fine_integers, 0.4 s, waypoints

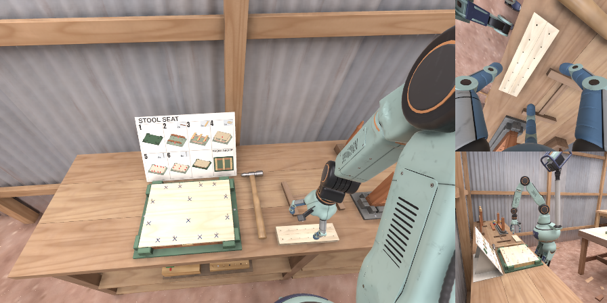R 312 -111 890, -1 0 -100, 100 -3 -1, 104, tips 0 -61 147, 52 30 147, -52 30 147. Base. Head -5 48. Camera 47 202 1564, 67 -6 -74, -9 -100 0
31166,-11058,88953,-22478,-21853,41,10447,0,-6060,14701,5175,3005,14679,-5236,2986,14670,0,0,0,-860,8386

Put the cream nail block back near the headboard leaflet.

31126,-11128,88507,-22483,-21859,55,10477,0,-6055,14701,5204,3032,14676,-5274,2996,14667,10,-432,-6,-860,8386
